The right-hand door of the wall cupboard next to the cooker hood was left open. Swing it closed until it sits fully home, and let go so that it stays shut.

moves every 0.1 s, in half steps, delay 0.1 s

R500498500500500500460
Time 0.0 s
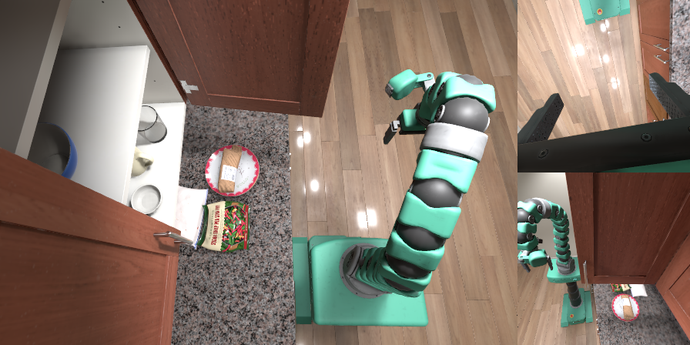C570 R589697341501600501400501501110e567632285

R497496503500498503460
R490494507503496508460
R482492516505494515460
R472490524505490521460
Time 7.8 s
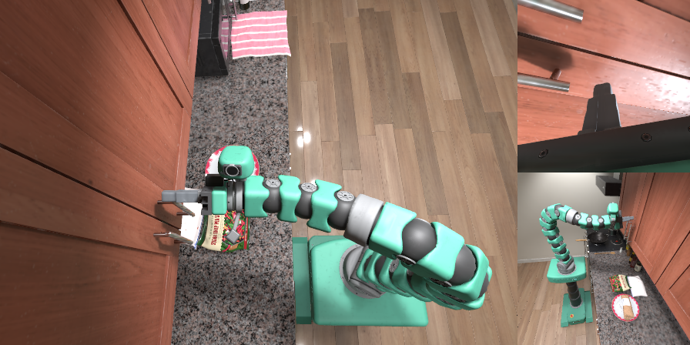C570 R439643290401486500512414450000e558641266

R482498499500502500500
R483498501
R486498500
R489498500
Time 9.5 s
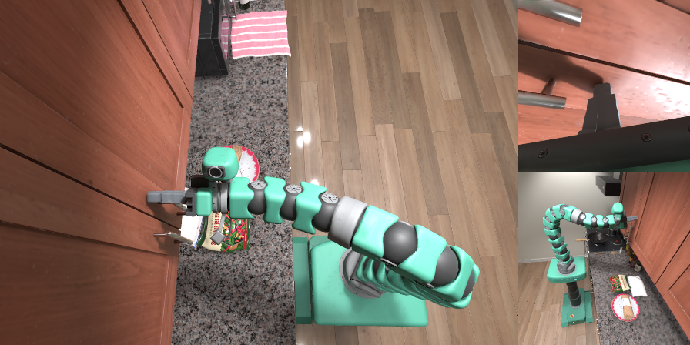C570 R433644290401486500512414450000e552641265

R566498499
R581498499
R589496499500498500540
R581498499500498497540e587508510
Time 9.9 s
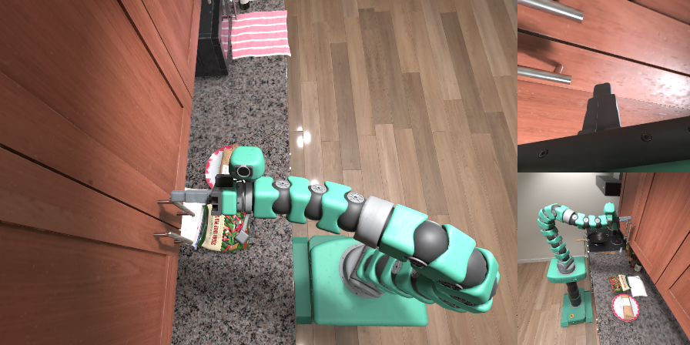C570 R448643290401485501512414450000e566641265

R569498499500500497540e580512512
R554496498500500500540e561512511
R535498500500500500540
R517498502501500499540
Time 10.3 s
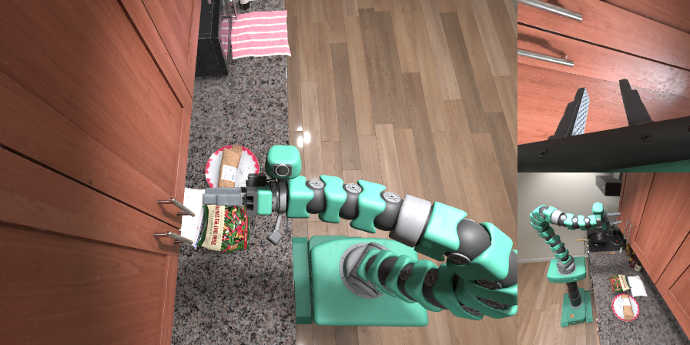C570 R463643290401485500513414450040e582644266

R506498500501500499540
hold
hold
hold
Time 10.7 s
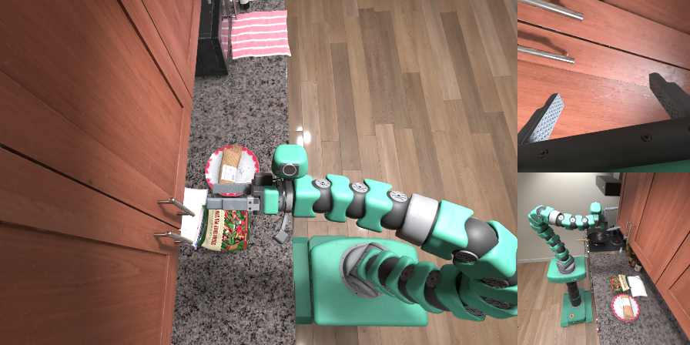C570 R465643290401486500512414450110e585644267

hold
hold
hold
hold
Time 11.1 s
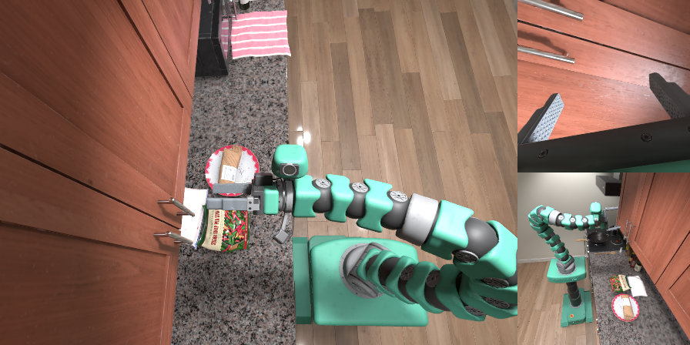C570 R465643290401486500512414450110e585644267

hold
hold
hold
hold
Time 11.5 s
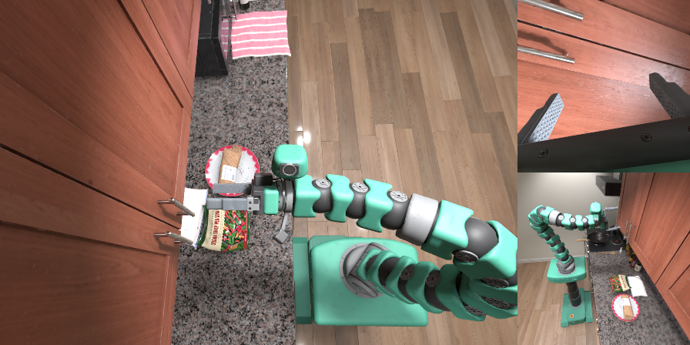C570 R465643290401486500512414450110e585644267

done
